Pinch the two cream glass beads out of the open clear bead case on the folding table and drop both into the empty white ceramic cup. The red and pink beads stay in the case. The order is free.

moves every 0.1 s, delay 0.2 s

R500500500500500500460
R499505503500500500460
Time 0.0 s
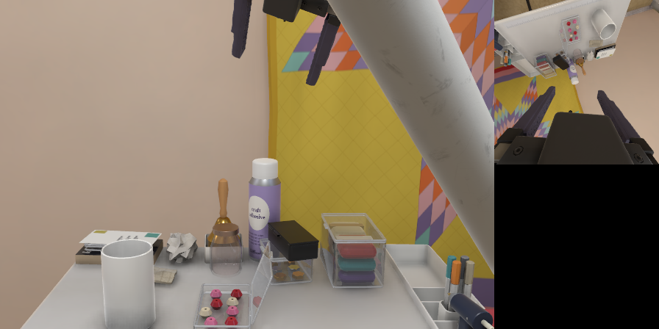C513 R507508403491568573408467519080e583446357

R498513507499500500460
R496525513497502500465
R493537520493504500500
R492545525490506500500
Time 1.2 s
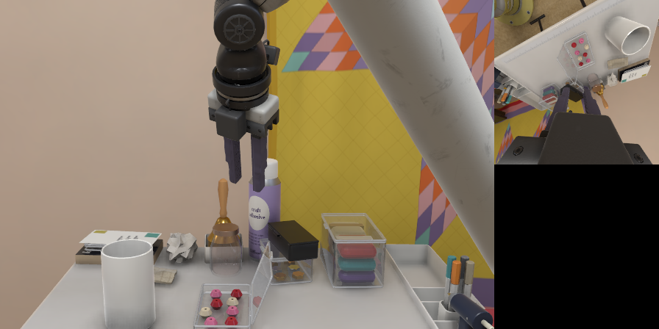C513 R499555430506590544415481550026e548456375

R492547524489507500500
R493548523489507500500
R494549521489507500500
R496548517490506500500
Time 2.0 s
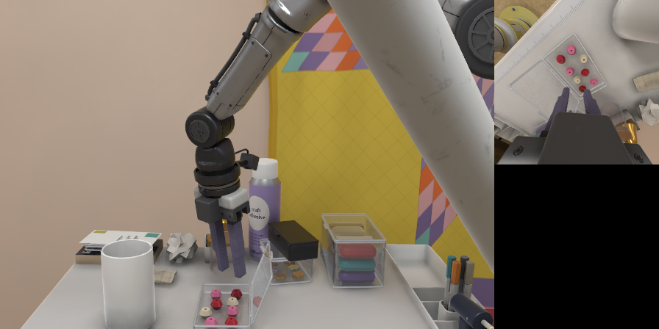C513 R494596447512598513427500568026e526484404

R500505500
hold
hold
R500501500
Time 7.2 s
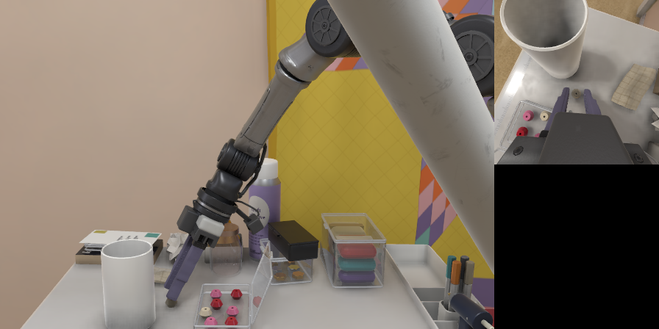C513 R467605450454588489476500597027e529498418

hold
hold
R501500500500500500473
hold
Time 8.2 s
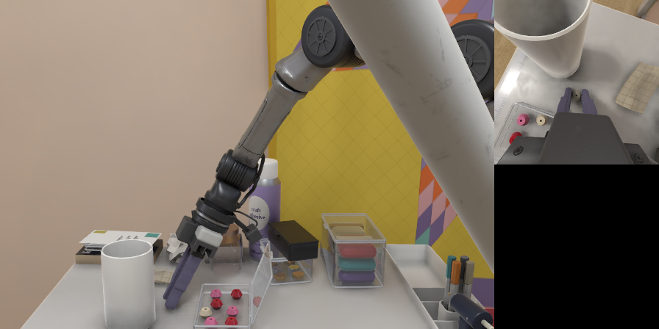C513 R467607449454588489476500597018e529500418

R504467501499502506500
R504458499497503512500
R501453497496503516500
R497453494497504517500
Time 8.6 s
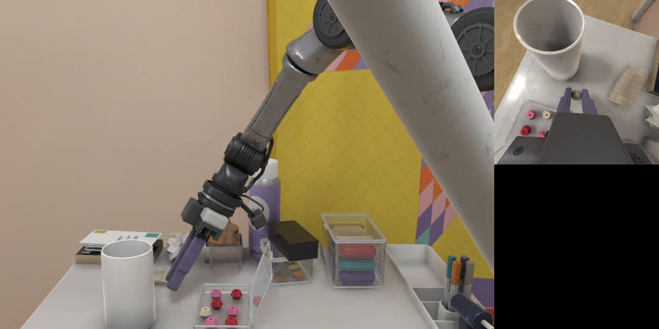C513 R468594449446583489479500598018e535491416

R490456488497504517500
R483461483496504516500
R475472478497502511500
R471484475499501505500
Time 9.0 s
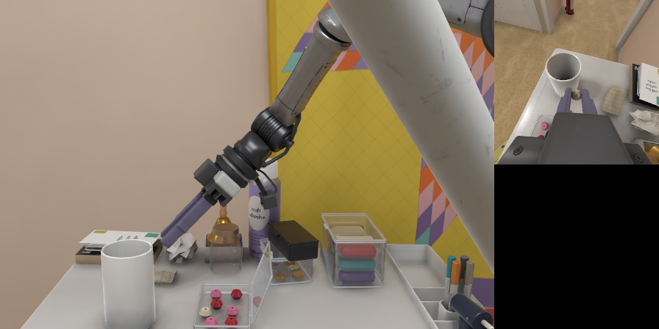C513 R464575445426566489485500599018e542482410

R476496481
R485505490
R493506496
hold
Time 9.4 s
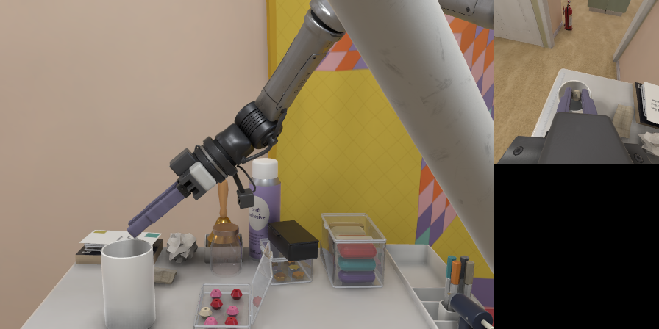C513 R454572437423563489486500599018e538481405

hold
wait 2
R498507500
R496514500
R494517499
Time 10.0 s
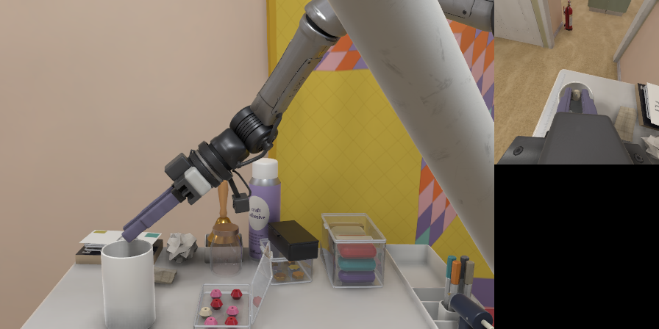C513 R453573436423563489486500599018e537483405

R494516499
R496513499
R497509500500500500510
R499504500500500500506
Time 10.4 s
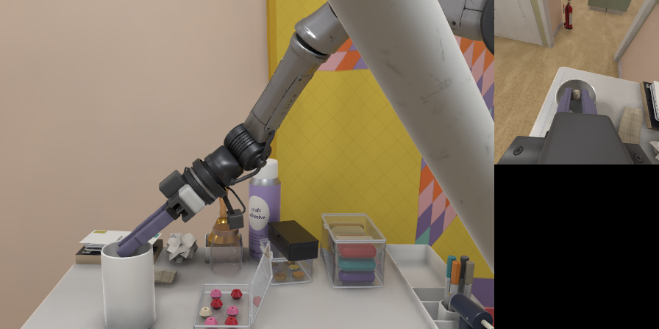C513 R451580436423563489486500599018e534488407

hold
hold
hold
hold
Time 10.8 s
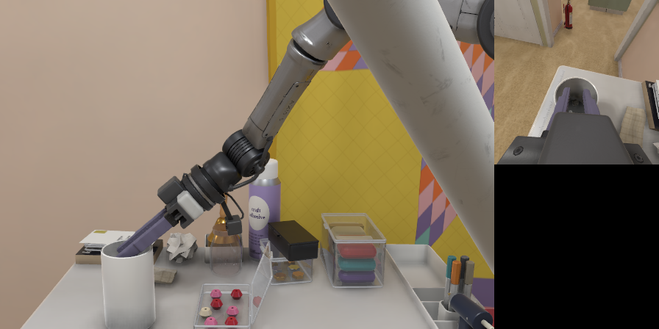C513 R451581436423563489486500599024e534489407

hold
hold
hold
hold
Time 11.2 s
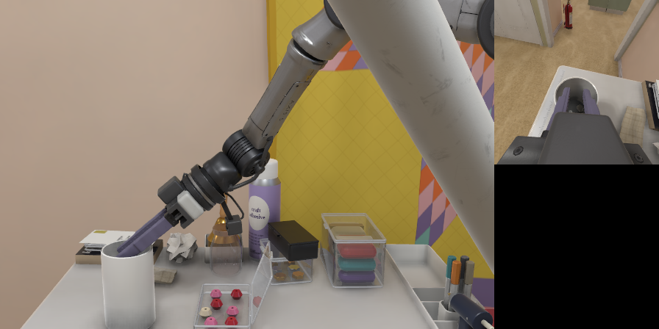C513 R451581436423563489486500599024e534489407

hold
R502493500
R506485501500500499500
R515480502501501494500
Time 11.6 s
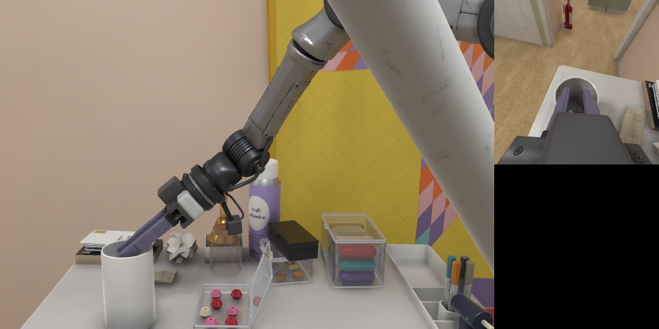C513 R451580436423563489486500599024e534488407

R524480503501502488500
R529487503501502484500
R531496503501503483488
R531504502501503483500
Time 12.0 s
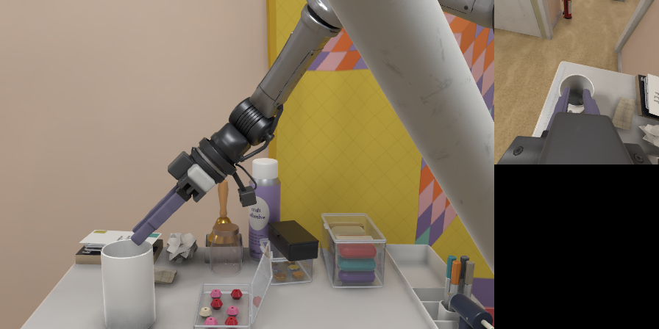C513 R461572437434574492488501599024e539477403

R531510502501503483500
R530515501501502482500
R528517501501502482500
R525520502501503483500
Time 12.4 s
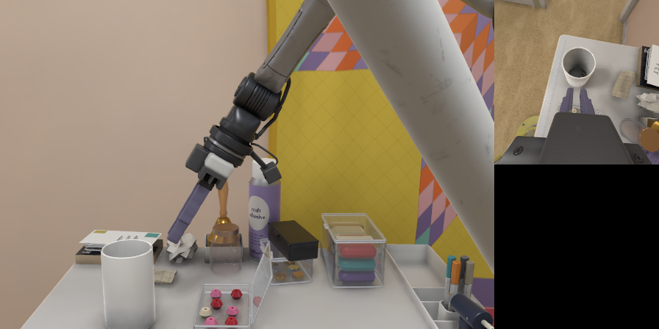C513 R474576438455589495493502600012e540472401

R522523502501503483500
R520526501501503482500
R517527501501503482500
R512528500501503484500
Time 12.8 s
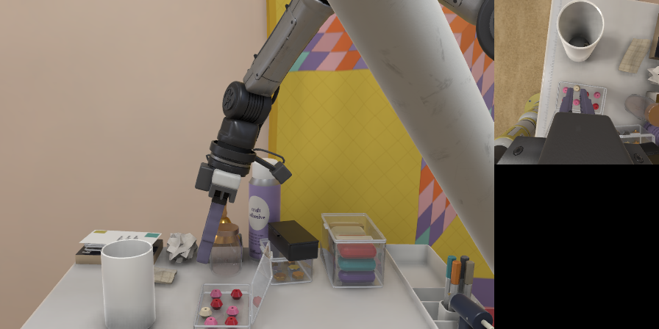C513 R484586438479598498498501600012e535474403

R508528501501503487500
R505523501501502491500
R502516500
R501508500
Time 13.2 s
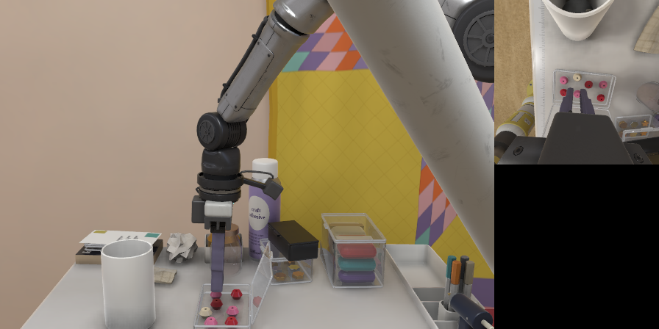C513 R488597439499600500502500600012e527483405

R500503500500500500500
hold
hold
R500505500
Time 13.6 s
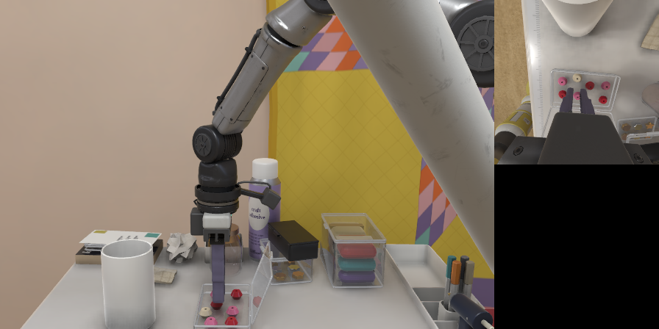C513 R488600439500600500502500600012e526484406

R500511500
R500515500
R500515500
R500511500
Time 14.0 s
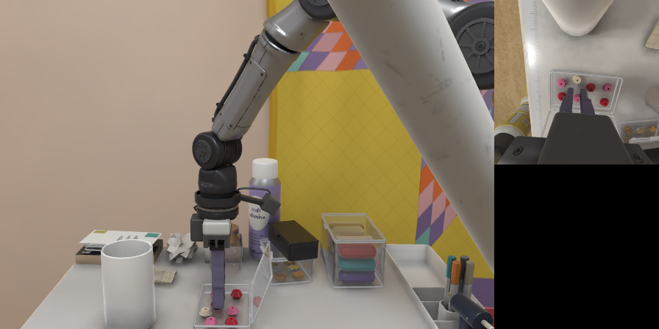C513 R488604439500600500502500600012e525487407

R500507500500500500517
R500503500
hold
hold
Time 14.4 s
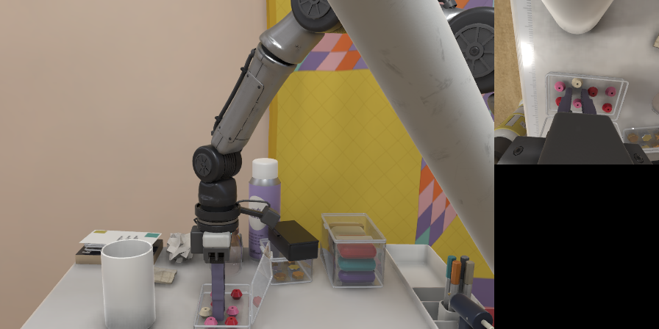C513 R488607439500600500502500600029e524489408

R499500500500500500497
R493500500
R488500500
R489500500
R492500500
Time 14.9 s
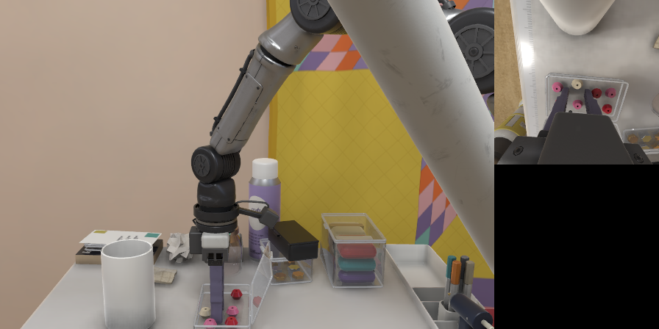C513 R486607439500600500502500600029e523490407

R496500500
hold
hold
R500500500500500500474
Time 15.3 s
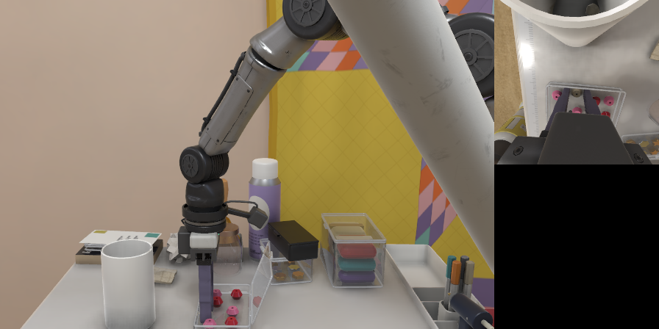C513 R484607439500600500502500600026e522491407

hold
hold
hold
hold
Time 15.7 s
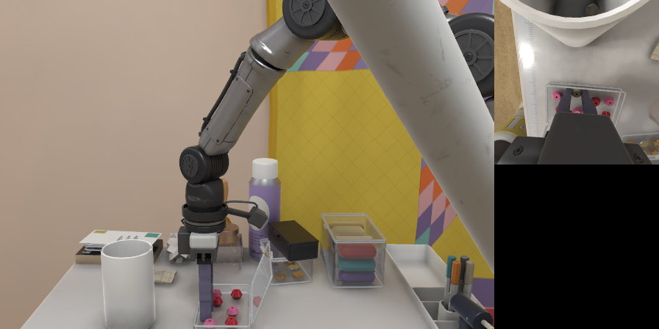C513 R484607439500600500502500600018e522491407

hold
R501490500
R501481500500500501500
R499475500499498508500
R497474499499497514500
R494475499499497518500
R492478499498497519500
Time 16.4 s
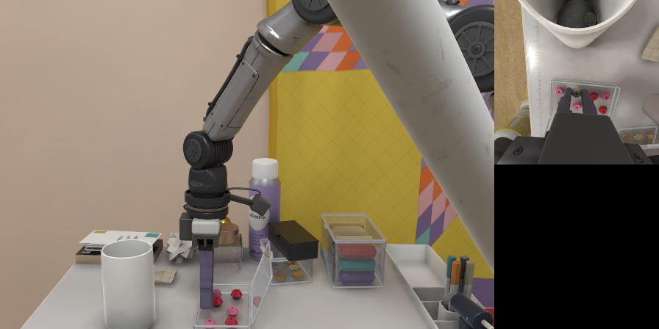C513 R483599439492600499500501600018e528483405

R490480499498497519500
R488480499499497519500
R487481499499497519500
R485482499499496519500e512498502
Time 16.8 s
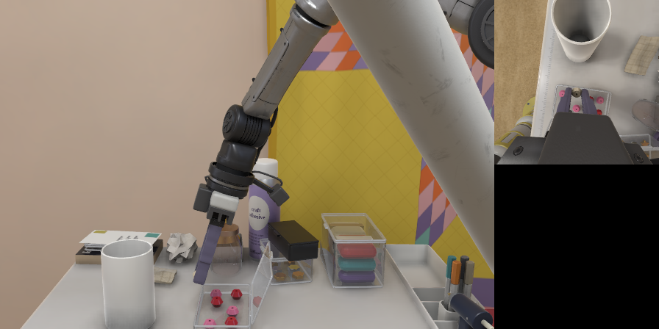C513 R480589438464593496495502600018e537477404

R483483499499496519500
R482484499499497519500
R481483499499497519500
R479483499499497518500
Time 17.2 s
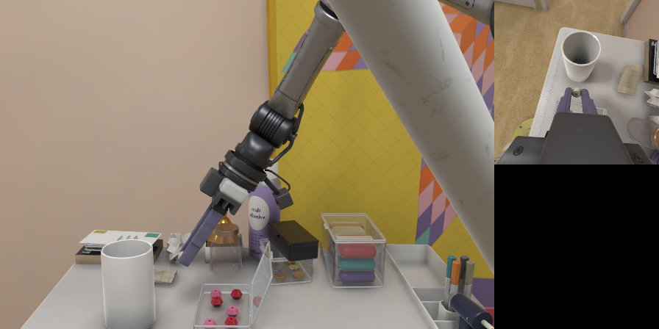C513 R473581438439579492490502599018e542477405

R470481498499498513500
R463482497499499507500
R469490497
R480498498
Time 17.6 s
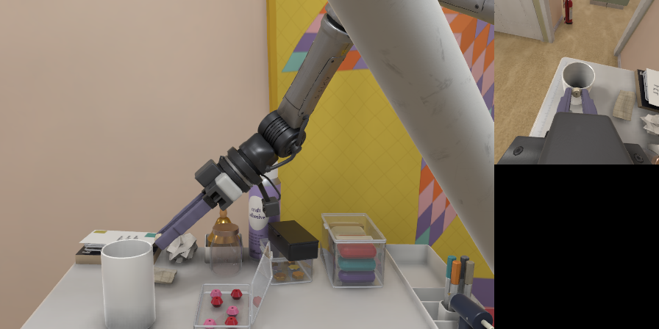C513 R461573437424564489486500599018e540480405

R491501499
R497500500
hold
hold
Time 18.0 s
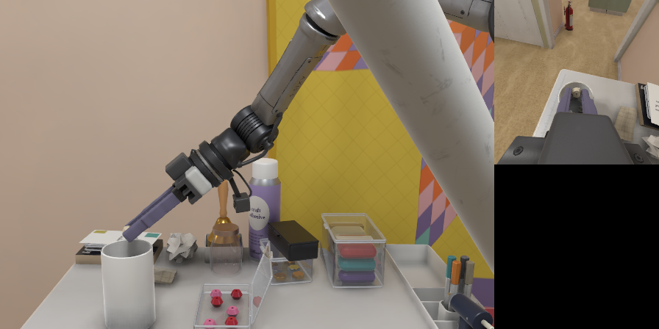C513 R454572436423563489486501599018e537482405

R498507500
R496514500
R495518499
R495517499501500500500
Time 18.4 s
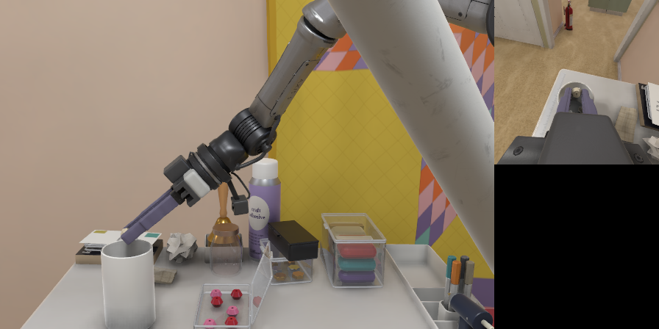C513 R453575436423563489486501599018e536484406

R496513499
R497508500500500500510
R498504500500500500506
hold
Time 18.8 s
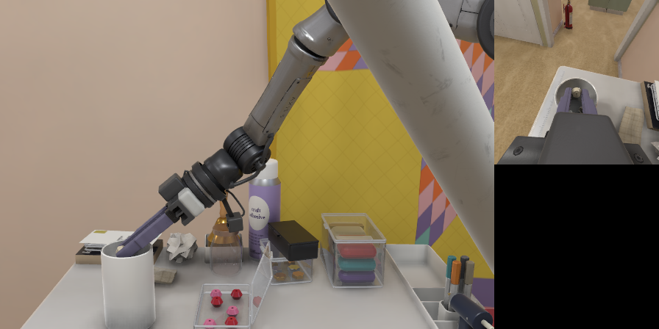C513 R451581436423563489486500599019e533488407

hold
hold
hold
hold
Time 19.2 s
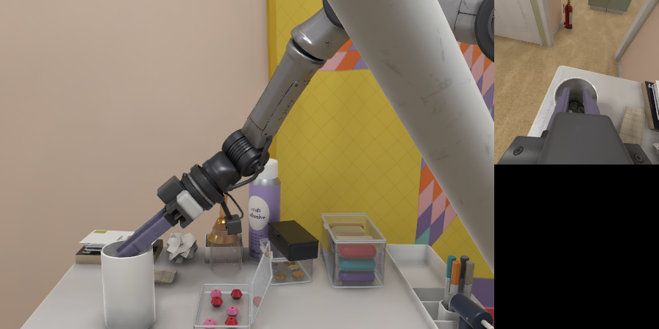C513 R451581436423563489486500599024e533488407

hold
R504490500
R507478501
R511466502
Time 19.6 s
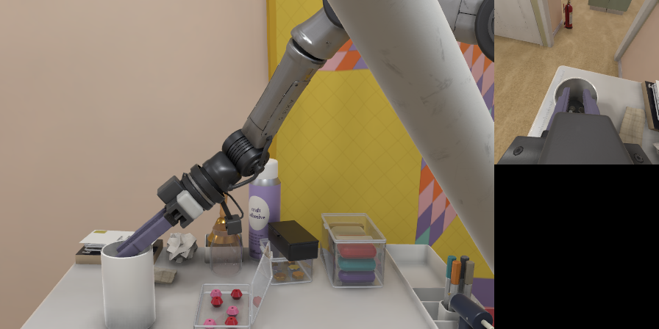C513 R451579436423563489486500599024e534487407

R514459502500500500540
R514457503500500500540
R513462502499500500540
R510472501500500500540
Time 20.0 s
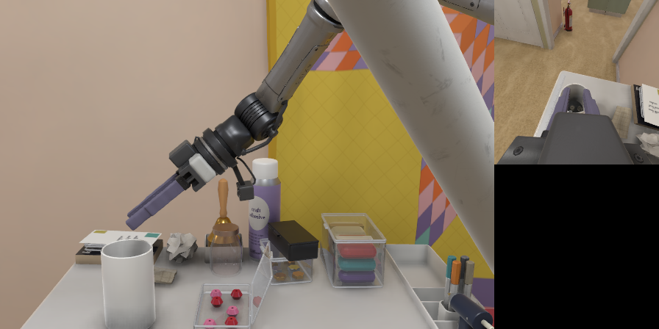C513 R457563437423563489486500599038e542475402

R506483501500500500527
R502492500
hold
hold
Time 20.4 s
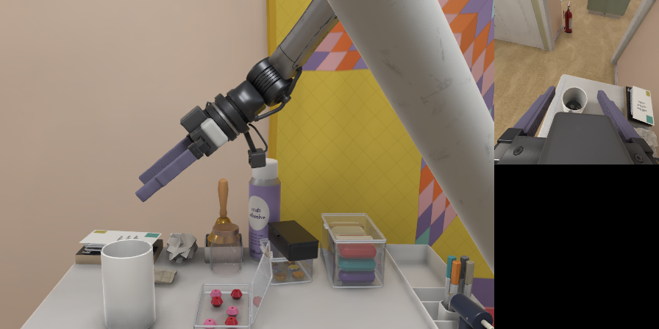C513 R460554437423563489486500599080e546470400

hold
hold
hold
hold
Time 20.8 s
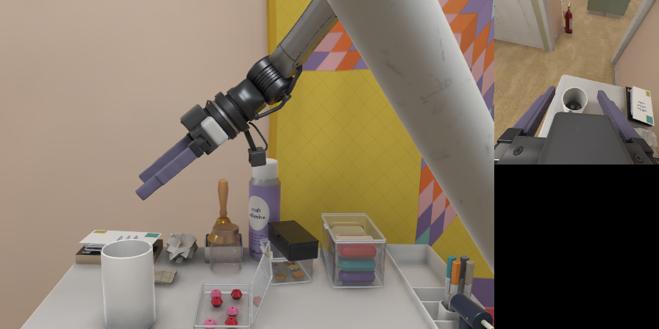C513 R460554437423563489486500599080e546470400

hold
hold
hold
hold
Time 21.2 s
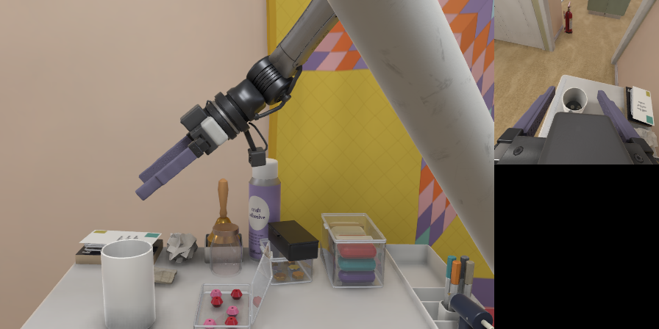C513 R460554437423563489486500599080e546470400

done
